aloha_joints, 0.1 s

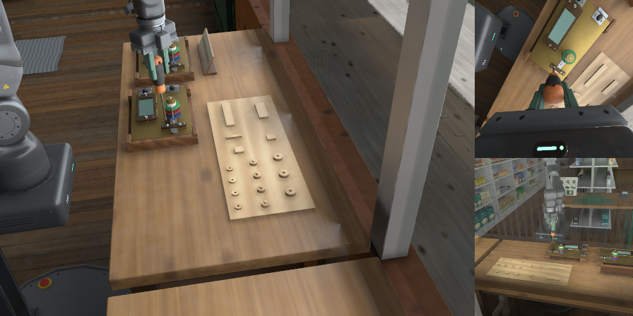R joints -25 18 97 0 66 -105, 441 106 205, 0 0 -100, 77 64 0, 31. Torso joints 503. Base. Camera 480 -1080 815, 10 79 -61, 99 -16 -4
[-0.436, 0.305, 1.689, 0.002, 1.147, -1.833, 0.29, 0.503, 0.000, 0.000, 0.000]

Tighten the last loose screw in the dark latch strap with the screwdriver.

[-0.436, 0.313, 1.694, 0.002, 1.135, -1.845, 0.00, 0.503, 0.000, 0.000, 0.000]
